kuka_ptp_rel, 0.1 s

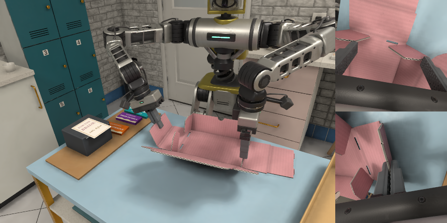R joints 95 42 -104 92 -68 62 -138, 484 -117 48, -1 42 -91, 2 -91 -42, 2. L joints 107 30 -115 73 -67 84 -51, 519 191 87, -11 0 -99, 99 2 -11, 109. Torso joints 359. Base. Camera 1130 250 534, -77 -39 -50, -42 91 -6

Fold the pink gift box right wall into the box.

R: GRIP(0.0)
L: PTP_REL {A1 -0.49, A2 -0.61, A3 0.16, A4 -1.52, A5 0.50, A6 0.76, A7 -0.83}
L: GRIP(110.0)
